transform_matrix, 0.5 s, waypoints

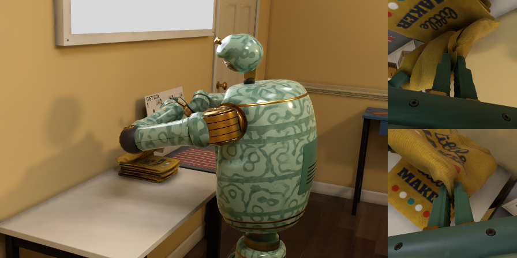R 536 -233 169, 58 41 -70, 75 -61 26, 7. L 530 -111 169, 61 -35 -71, 69 68 26, 7. Base. Camera -459 1536 685, 42 -87 -23, -89 -45 4
right matrix: 0.323 0.746 0.582 0.536 0.671 -0.615 0.414 -0.233 0.667 0.257 -0.699 0.169; gripper: 0.007
left matrix: -0.389 0.686 0.615 0.530 0.649 0.678 -0.346 -0.111 -0.654 0.264 -0.709 0.169; gripper: 0.007
base: 0.000 0.000 0.000

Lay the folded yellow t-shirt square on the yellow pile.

right matrix: 0.178 0.788 0.589 0.523 0.823 -0.448 0.350 -0.237 0.540 0.422 -0.728 0.153
left matrix: -0.255 0.746 0.615 0.516 0.815 0.508 -0.280 -0.107 -0.521 0.430 -0.737 0.153; gripper: 0.006
